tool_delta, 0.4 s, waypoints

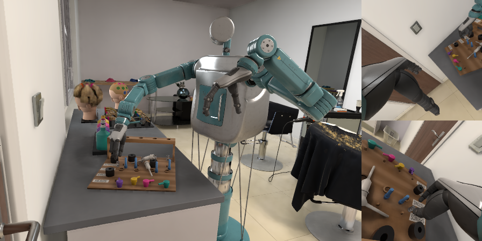R -255 414 979, -1 100 -5, -25 -5 -97, 11, tips 15 29 125, 15 65 125, 7 44 75. L 139 138 723, 0 100 0, 93 0 36, 96, tips 15 12 123, 21 -106 124, 4 -106 125. Base. Camera 476, 1 24 97, 100 -6 0

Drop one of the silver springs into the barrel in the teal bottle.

R500499521500500500497t500504499i500498500m500500500 L500500500
